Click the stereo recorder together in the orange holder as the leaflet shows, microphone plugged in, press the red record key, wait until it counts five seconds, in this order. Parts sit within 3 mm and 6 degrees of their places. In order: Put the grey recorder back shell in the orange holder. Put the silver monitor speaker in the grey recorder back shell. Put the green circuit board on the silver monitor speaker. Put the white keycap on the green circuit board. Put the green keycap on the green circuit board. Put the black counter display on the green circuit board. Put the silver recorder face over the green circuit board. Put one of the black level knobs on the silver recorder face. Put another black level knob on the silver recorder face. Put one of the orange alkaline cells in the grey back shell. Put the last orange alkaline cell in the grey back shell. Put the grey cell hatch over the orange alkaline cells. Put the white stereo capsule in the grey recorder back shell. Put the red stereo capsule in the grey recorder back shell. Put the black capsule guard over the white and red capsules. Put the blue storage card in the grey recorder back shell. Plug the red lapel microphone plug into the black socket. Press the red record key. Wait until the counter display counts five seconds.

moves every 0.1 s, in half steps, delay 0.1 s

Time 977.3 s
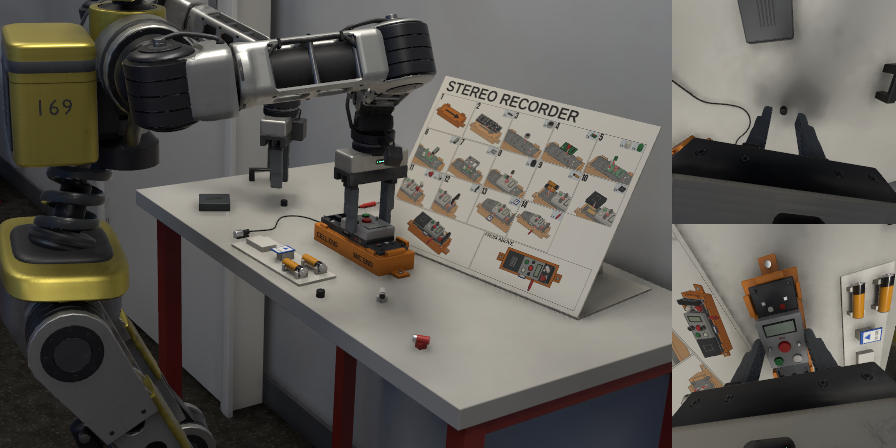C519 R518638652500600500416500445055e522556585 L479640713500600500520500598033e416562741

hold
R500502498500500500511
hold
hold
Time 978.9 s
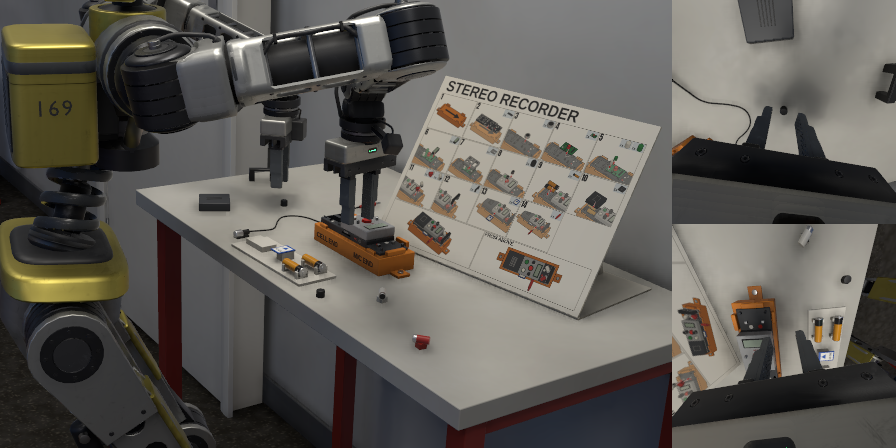C519 R511630632500600500432500427033e524549566 L479640713500600500520500598033e416562741

R465526406500470500500e500498427
R470532413498472500500e498506436
R475532428498476500500e498510449
R480528445500480502500e495510462
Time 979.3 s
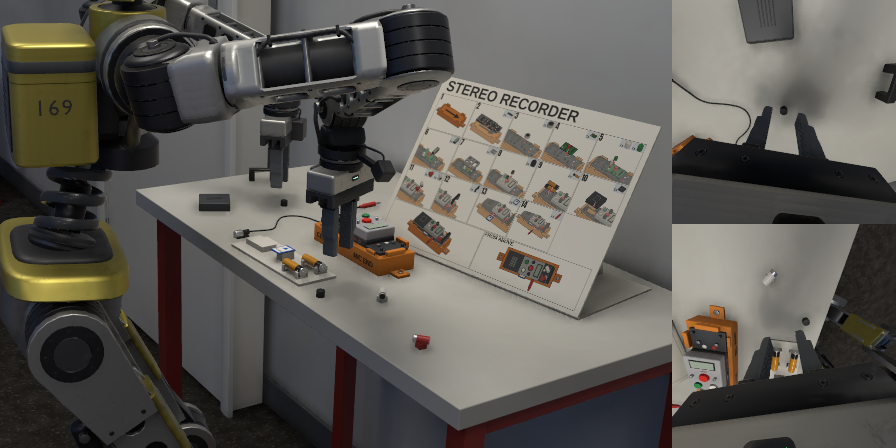C519 R504637613501600501449501414033e524549551 L479640713500600500520500598033e416562741

R487522463500486502500
R492514476498492500500
R496506489
hold
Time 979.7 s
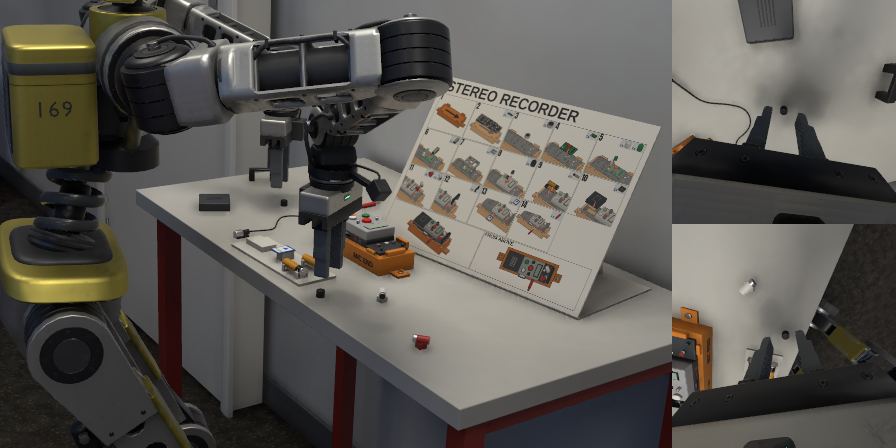C519 R502640607500600500455500411033e523550548 L479640713500600500520500598033e416562741

hold
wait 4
R495508503
R491516506
R488526508
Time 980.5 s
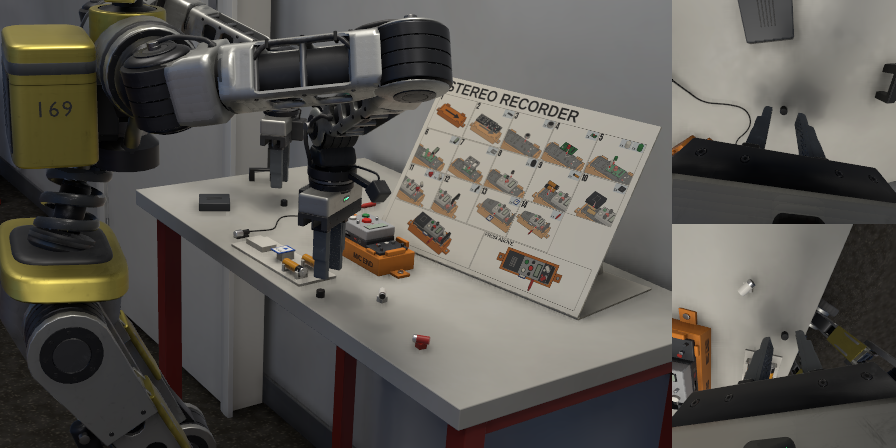C519 R502641608500600500455500411033e523551548 L479640713500600500520500598033e416562741

R491530506
R495528503
R498522502
R498516500
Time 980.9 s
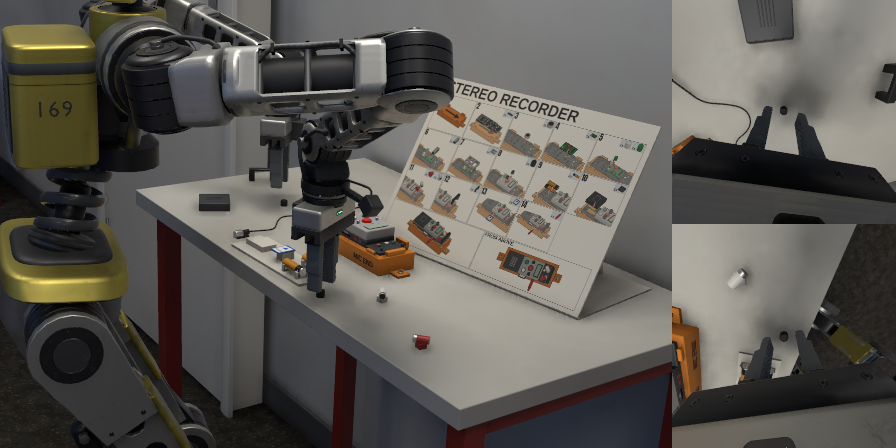C519 R500647609500600500455500411033e525556552 L479640713500600500520500598033e416562741

R500510500
hold
R500502500
R500500500500500500474
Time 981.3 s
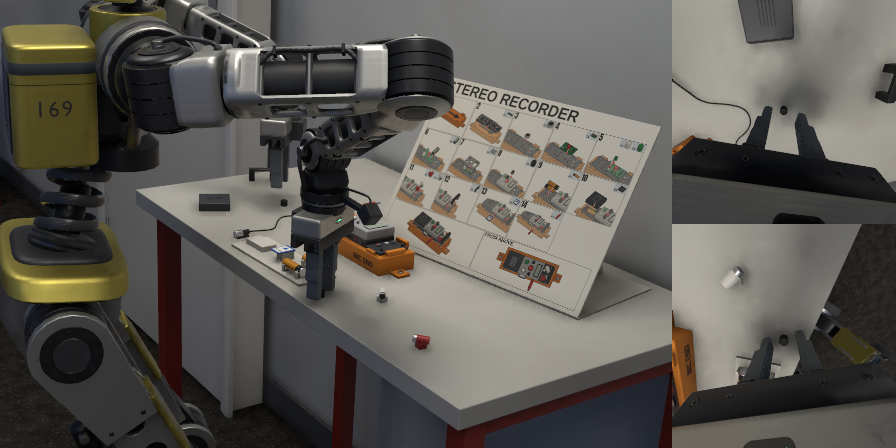C519 R500649609500600500455500411033e525557553 L479640713500600500520500598033e416562741

R500500500
hold
hold
R500498500
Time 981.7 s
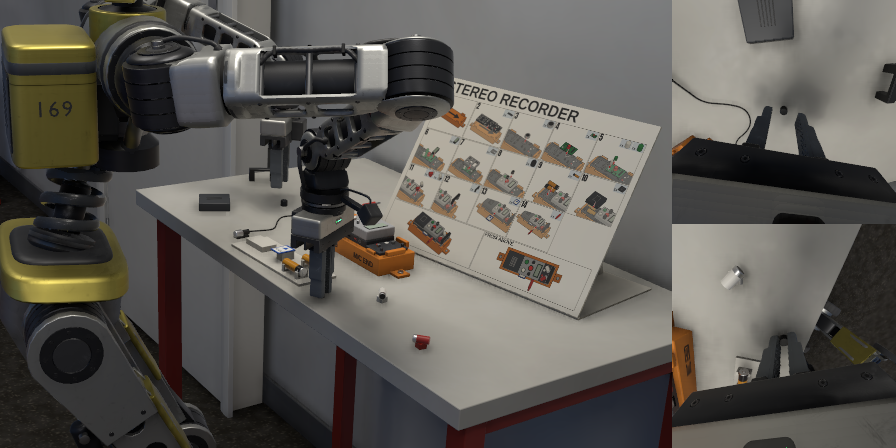C519 R500649609500600500455500411012e525557553 L479640713500600500520500598033e416562741

R500488500
R500478500500498500500
R500468502500490500500
R503460507500484500500
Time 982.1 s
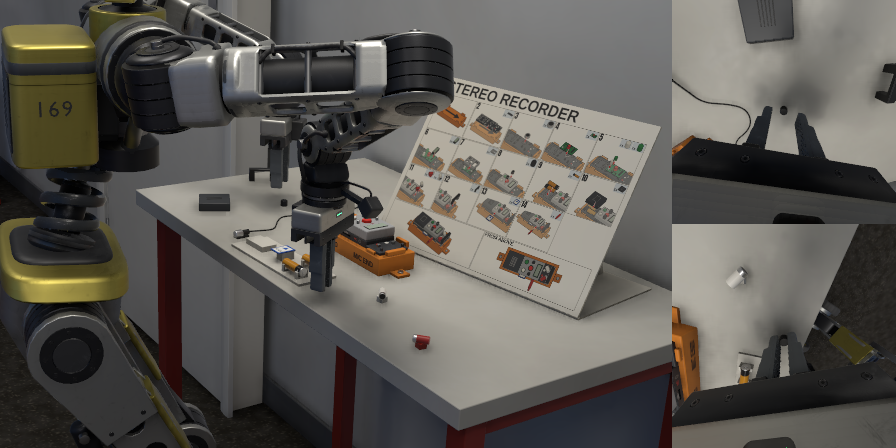C519 R500646609500600500456500410012e525555552 L479640713500600500520500598033e416562741

R509454526500476500500
R515454546500468502500
R521462561500466502500
R521472567500466500500e500484553
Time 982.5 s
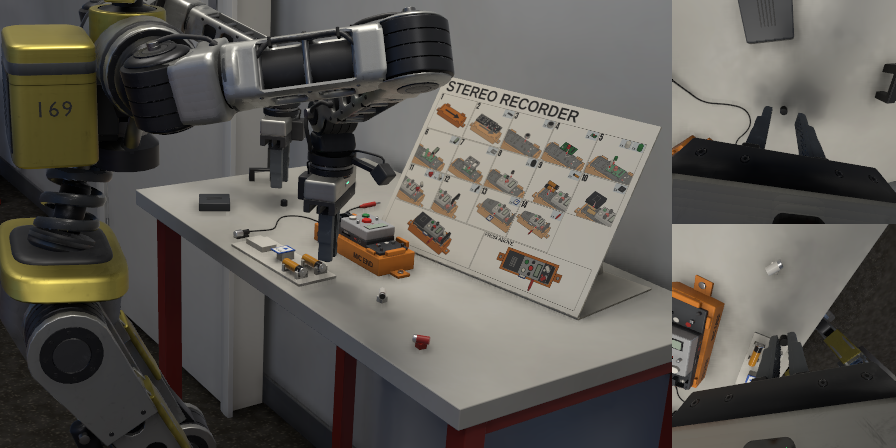C519 R503635618499600500479500402012e524549556 L479640713500600500520500598033e416562741

R523476570500466500500
R525476570500468500500
R523482570502468500500
R523486570502466498500
